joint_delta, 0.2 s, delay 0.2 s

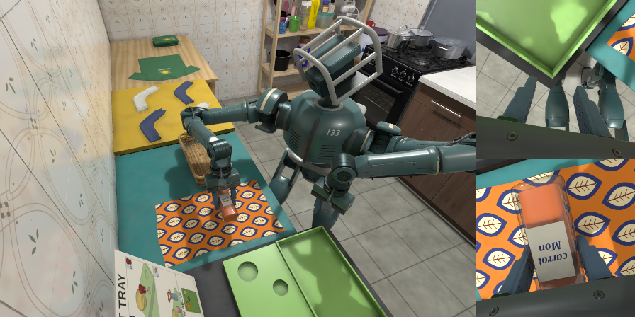R joints 81 52 -72 115 -93 86 10, 447 -163 81, 18 23 -96, 79 -61 0, 51. L joints 141 38 -126 127 -57 70 -122, 332 145 128, 0 0 -100, -21 -98 0, 48. Torso joints 246. Base. Camera 903 173 810, -63 -40 -67, -55 84 2

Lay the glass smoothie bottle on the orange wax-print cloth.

R506442495461499505477490 L500500500501500500500500 B500504462
